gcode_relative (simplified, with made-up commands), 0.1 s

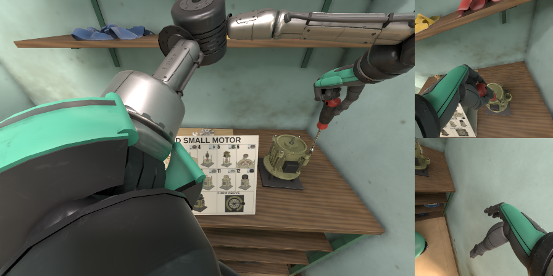R 259 -377 481, 0 0 -100, 99 14 0, 96, tips 15 -12 123, 21 106 124, 4 106 125, -13 107 122, -28 104 102. L 541 195 389, 33 -5 -94, -29 -96 -5, 14, tips 8 -27 124, 16 -66 126, 7 -45 63, -10 -43 56, -22 -42 51. Base. Head 57 39. Camera 51 71 581, 42 65 -63, 84 -55 -1

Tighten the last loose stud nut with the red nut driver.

T2 G91 G1 X0.2 Y-0.1 Z-1.6 A0.7 B0.0 C-4.1 S0.0
